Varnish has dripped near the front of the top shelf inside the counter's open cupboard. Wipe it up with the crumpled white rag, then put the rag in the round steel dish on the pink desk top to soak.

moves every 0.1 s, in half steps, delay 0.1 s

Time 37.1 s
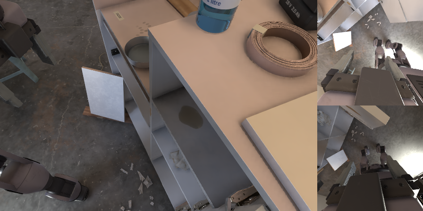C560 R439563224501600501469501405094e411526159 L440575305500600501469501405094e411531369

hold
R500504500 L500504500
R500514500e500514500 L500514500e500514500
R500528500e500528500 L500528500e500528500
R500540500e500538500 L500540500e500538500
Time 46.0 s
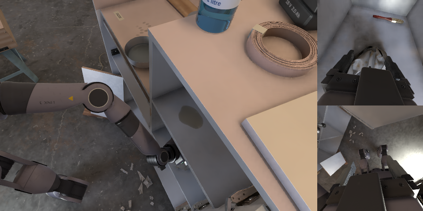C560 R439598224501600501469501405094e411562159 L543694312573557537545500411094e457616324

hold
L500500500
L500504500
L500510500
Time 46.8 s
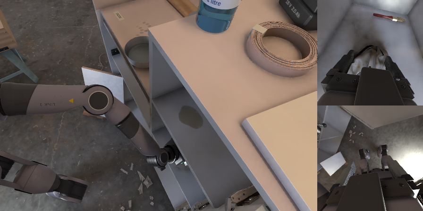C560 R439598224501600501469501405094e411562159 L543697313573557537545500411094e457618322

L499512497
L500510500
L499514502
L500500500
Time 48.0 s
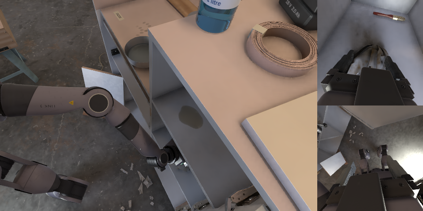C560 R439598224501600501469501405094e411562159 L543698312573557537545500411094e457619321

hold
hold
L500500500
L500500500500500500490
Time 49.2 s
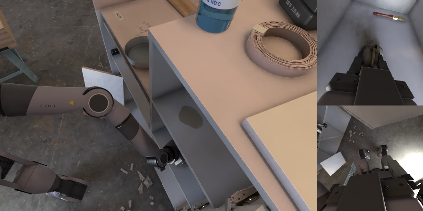C560 R439598224501600501469501405094e411562159 L543698312573557537545500411044e457619321

L500500500500500500490
L500500500500500500490
L500500500500500500490
L502500501500500500490
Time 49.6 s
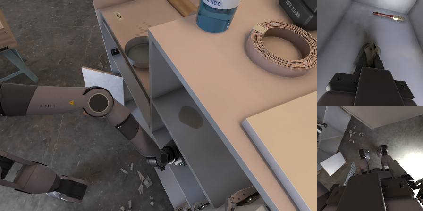C560 R439598224501600501469501405094e411562159 L543698312573557537545500411024e457619322

L500502500500500500490
L500502500500500500493
L500500500500500500493
L500500500499500502495
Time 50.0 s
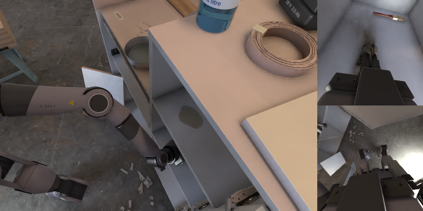C560 R439598224501600501469501405094e411562159 L543698312573557537545500411009e457619321

L500500500500500500495
L500500500500500500500
hold
hold
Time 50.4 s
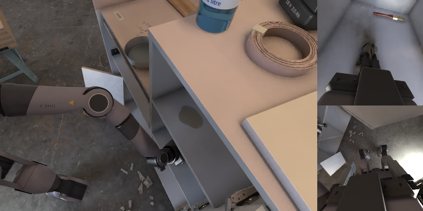C560 R439598224501600501469501405094e411562159 L543698312573557537545500411008e457619321

hold
hold
L494478498
L487454495
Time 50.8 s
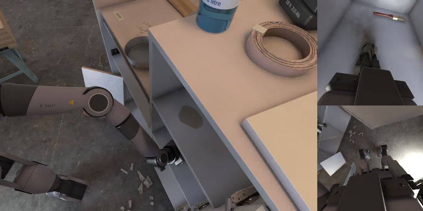C560 R439598224501600501469501405094e411562159 L543698312573557537545500411008e457619322

L478438489
L466438482
L445450470
L425464460
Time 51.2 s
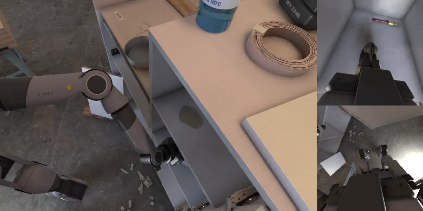C560 R439598224501600501469501405094e411562159 L536685309573557536545500410008e457610329

L412476455
L409480454
L407480453
L409474454
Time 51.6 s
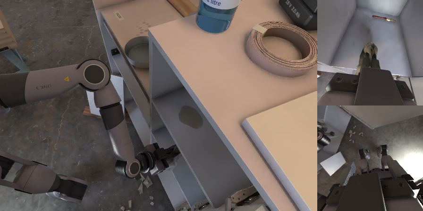C560 R439598224501600501469501405094e411562159 L517679300573557536544500410008e456606334

L418456457
L431436462
L452418475
L474404485
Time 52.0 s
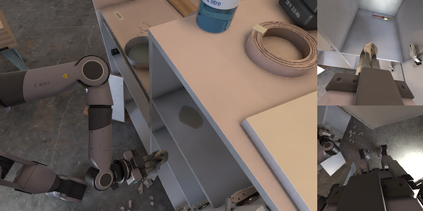C560 R439598224501600501469501405094e411562159 L501668291574557536544500410008e456603334

L490396494
L497392497500498500500e492446514
L501392498e491444512
L503392499
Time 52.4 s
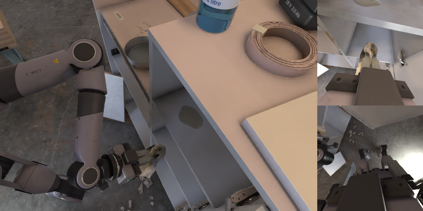C560 R439598224501600501469501405094e411562159 L498645290574557536545499411008e455593338

L502392501
L505396504499498502500
L523406511499496504500
L545420522497494507500
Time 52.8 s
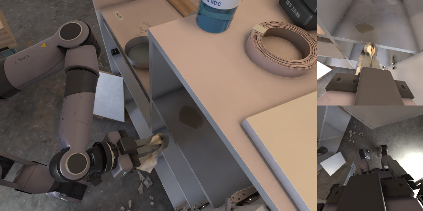C560 R439598224501600501469501405094e411562159 L499622290573558537545500411008e452583341

L566454534491488512500
L579486544488482515500
L587510547489480517500
L584520544490482515500
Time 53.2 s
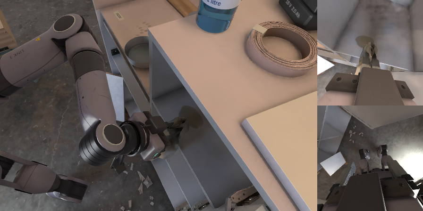C560 R439598224501600501469501405094e411562159 L514614298562567540555499416008e450579342

L570526536491486512500
L552530527494490510500
L534536518494494509500
L522542511495498507500
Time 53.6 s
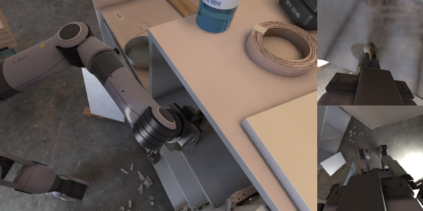C560 R439598224501600501469501405094e411562159 L528620305551575541563500422008e453581338

L514542508496500505500
L511536504496500505500
L506522502
hold
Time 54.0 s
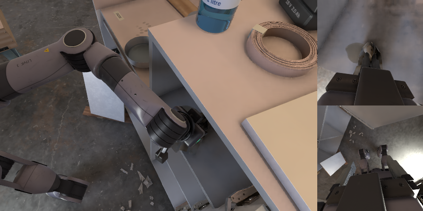C560 R439598224501600501469501405094e411562159 L531628307548579539563500422008e454585337

hold
hold
hold
hold
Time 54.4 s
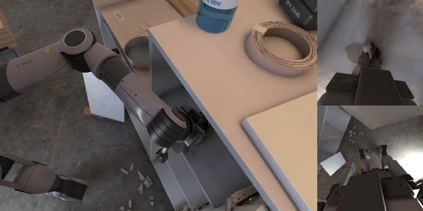C560 R439598224501600501469501405094e411562159 L531628307548579539563500422008e455585337

hold
hold
L499504519
L499506547499502502500
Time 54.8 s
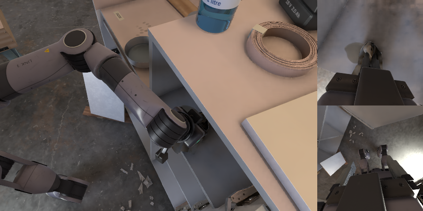C560 R439598224501600501469501405094e411562159 L531628307548579539563500422008e455585337

L491508574
L478510590
L469510580
L464512559
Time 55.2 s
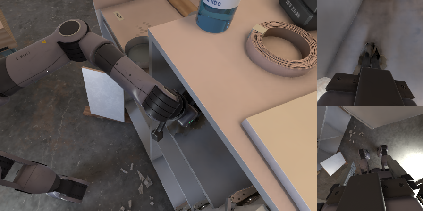C560 R439598224501600501469501405094e411562159 L528628322549579537562499421008e449586347

L479512522
L501512486
L517512445
L522512412
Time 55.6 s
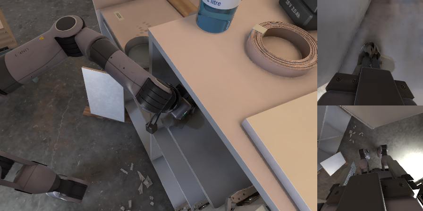C560 R439598224501600501469501405094e411562159 L526628324548579539562500422008e445587352

L517512412
L512512432
L495512468
L473512504
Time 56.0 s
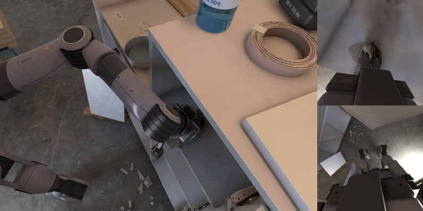C560 R439598224501600501469501405094e411562159 L529628309548578539562500422008e453586341

L459512544
L456512575
L470512583
L487512572
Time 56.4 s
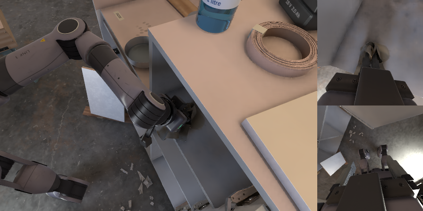C560 R439598224501600501469501405094e411562159 L521628318549579537562499421008e447587349

L509512538
L529512498
L549512461
L561512436
